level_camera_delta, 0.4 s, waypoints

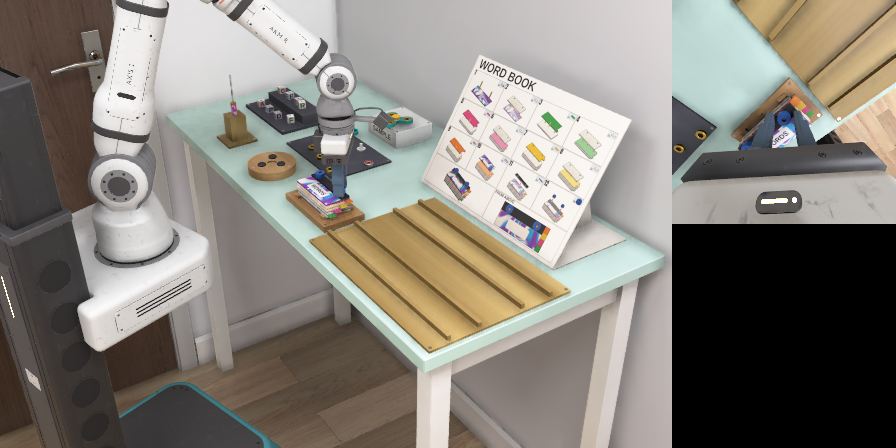R -23 751 1393, 0 100 0, -15 0 -99, 27. Base. Camera 810, -2 51 86, 100 4 0

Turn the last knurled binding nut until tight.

R500499500500497500492 B500500500
